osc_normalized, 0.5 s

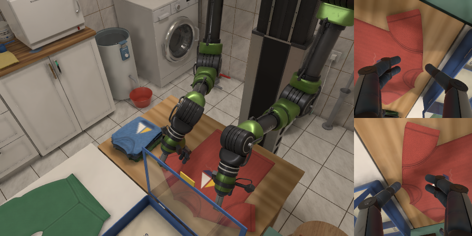R 573 -21 114, 0 0 -100, -97 25 0, 49, tips 0 -33 145, 12 32 146, -12 32 146. L 574 198 114, 0 0 -100, 97 26 0, 50, tips 0 34 145, 12 -33 147, -12 -33 147. Base. Camera 955 408 909, -49 -52 -70, -68 73 -5

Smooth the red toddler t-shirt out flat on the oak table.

[0.007, -0.006, -0.196, 0.000, 0.000, 0.000, 0.59, 0.000, 0.054, -0.009, 0.000, -0.041, -0.006, 0.000, -0.041, -0.006, 0.008, -0.020, -0.197, 0.000, 0.000, 0.000, 0.58, 0.000, -0.055, -0.011, 0.000, 0.049, -0.009, 0.000, 0.049, -0.009, 0.000, 0.000, 0.000]
